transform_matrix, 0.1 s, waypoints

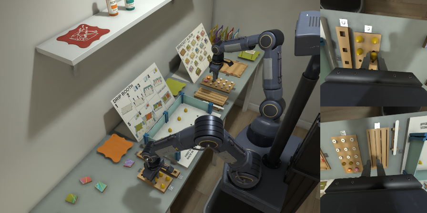R 447 -370 132, 0 0 -100, 0 100 0, 16. L 414 385 42, 0 0 -100, 0 100 0, 20. Base. Camera 12 834 1097, 43 -58 -69, -83 -55 -6
right matrix: -1.000 0.000 -0.001 0.447 0.000 1.000 0.005 -0.370 0.001 0.005 -1.000 0.132; gripper: 0.016
left matrix: -1.000 -0.003 0.005 0.414 -0.003 1.000 0.002 0.385 -0.005 0.002 -1.000 0.042; gripper: 0.020
base: 0.000 0.000 0.000

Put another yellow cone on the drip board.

left matrix: -1.000 -0.004 0.004 0.415 -0.004 1.000 0.001 0.371 -0.004 0.001 -1.000 0.091; gripper: 0.000
